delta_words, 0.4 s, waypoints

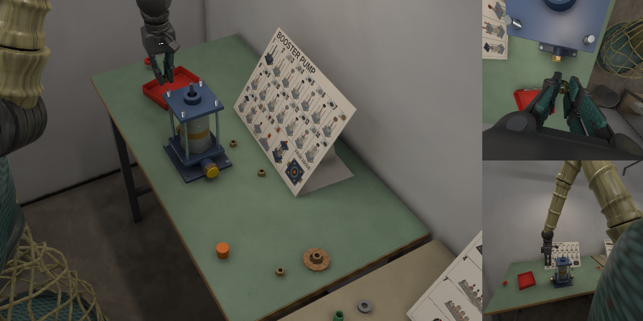R -214 883 1202, 1 100 0, -92 0 -39, 15. Base. Camera 1112, 0 71 70, 100 0 0

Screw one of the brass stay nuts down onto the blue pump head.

R right 6 up 36 near 58 tipnear 1 ccw 18 close 3 B500500500
